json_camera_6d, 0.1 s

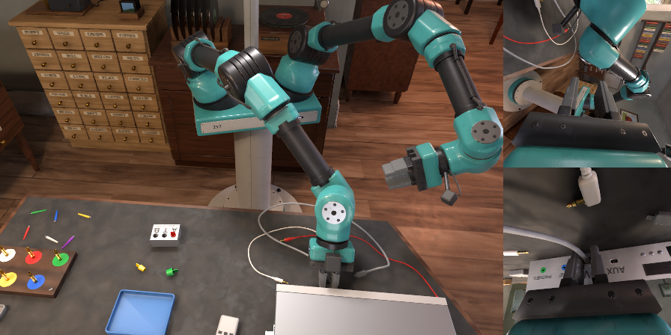R 175 270 849, -4 97 22, 100 6 -7, 14. L 328 20 872, -92 29 27, -40 -76 -52, 28. Camera 805, -1 -73 -68
{"right": {"position": [0.175, 0.270, 0.849], "rotation": [0.083, -0.219, 0.972, 0.996, 0.056, -0.072], "gripper": 0.014}, "left": {"position": [0.328, 0.020, 0.872], "rotation": [-0.054, 0.583, -0.811, -0.396, -0.758, -0.519], "gripper": 0.028}}

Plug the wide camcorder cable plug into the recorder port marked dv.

{"right": {"position": [0.175, 0.275, 0.845], "rotation": [0.075, -0.210, 0.975, 0.997, 0.050, -0.066], "gripper": 0.000}, "left": {"position": [0.328, 0.021, 0.872], "rotation": [-0.052, 0.583, -0.811, -0.395, -0.758, -0.520], "gripper": 0.028}}
